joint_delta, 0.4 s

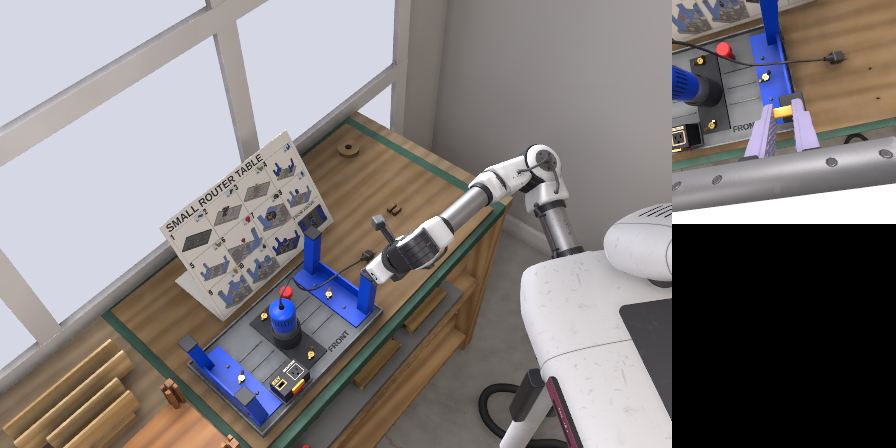R joints 0 110 -73 124 -98 91 87, 482 414 208, 43 34 -83, 63 -78 0, 19. Torso joints 616. Base. Camera -319 560 1392, 62 -6 -78, -14 -99 -4

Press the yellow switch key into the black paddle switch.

R315497438424465536587482 B500500500
